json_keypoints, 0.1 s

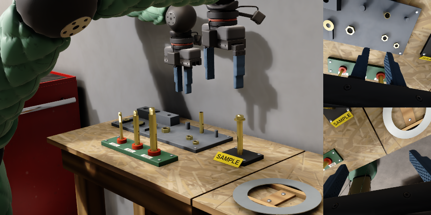R 620 -418 250, 0 0 -100, 0 -100 0, 110. L 699 -69 150, 0 0 -100, 25 -97 0, 28. Camera -20 -1440 506, 41 87 -26, 90 -44 -5
{"right": {"points": [620.0, -417.9, 369.8, 619.8, -352.7, 249.9, 619.9, -482.7, 249.7]}, "left": {"points": [699.6, -69.3, 270.1, 705.1, -92.5, 150.1, 693.3, -46.2, 150.2]}}

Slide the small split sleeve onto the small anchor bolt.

{"right": {"points": [620.6, -417.9, 369.3, 620.2, -352.6, 249.5, 620.4, -482.6, 249.2]}, "left": {"points": [744.2, -64.8, 242.4, 750.4, -88.0, 122.4, 738.6, -41.7, 122.4]}}
